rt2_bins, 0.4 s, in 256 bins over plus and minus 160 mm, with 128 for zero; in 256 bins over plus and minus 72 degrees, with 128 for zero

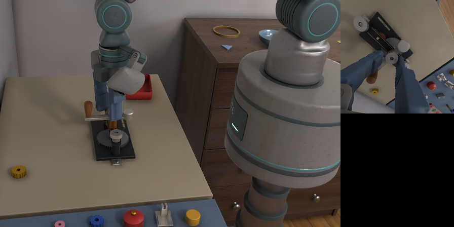R 505 112 99, -4 5 -100, -60 79 7, 35. Base. Camera 523 991 652, -15 -84 -52, -99 11 10

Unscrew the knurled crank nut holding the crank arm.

0 139 123 128 128 128 45 156 128 128 128
